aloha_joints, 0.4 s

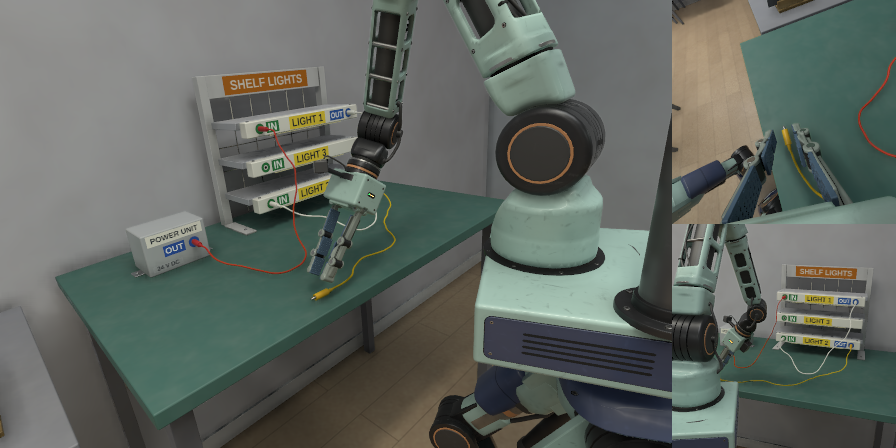R joints 15 22 -16 137 67 46 -150, 386 -21 860, 27 50 -82, 88 -48 0, 30. Torso joints 308. Base. Camera 61 579 1193, 41 -84 -34, -91 -40 -9
[0.264, 0.392, -0.284, 2.397, 1.161, 0.796, -2.624, 0.22, 0.308, 0.000, 0.000, 0.000]

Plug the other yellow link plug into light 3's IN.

[0.264, 0.405, -0.280, 2.390, 1.156, 0.797, -2.637, 0.22, 0.308, 0.000, 0.000, 0.000]
